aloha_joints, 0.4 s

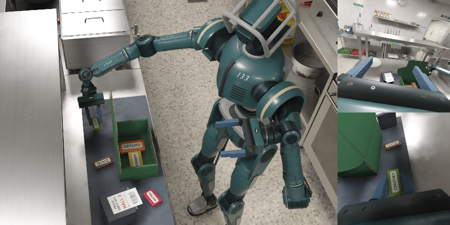R joints 60 42 -67 44 -55 73 -94, 583 -288 69, 15 75 -64, 98 -19 0, 34. L joints 23 49 37 142 -99 81 13, 378 289 478, 89 -45 -13, -45 -89 -3, 110. Torso joints 502. Base. Camera 989 914 1525, -37 -56 -74, -87 49 5
[0.401, 0.849, 0.653, 2.481, -1.728, 1.418, 0.220, 1.00, 1.042, 0.736, -1.161, 0.771, -0.957, 1.272, -1.646, 0.31, 0.502, 0.000, 0.000, 0.000]

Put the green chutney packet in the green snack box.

[0.402, 0.850, 0.655, 2.484, -1.726, 1.420, 0.223, 1.00, 1.016, 0.830, -1.160, 0.932, -0.960, 1.219, -1.572, 0.26, 0.502, 0.000, 0.000, 0.000]
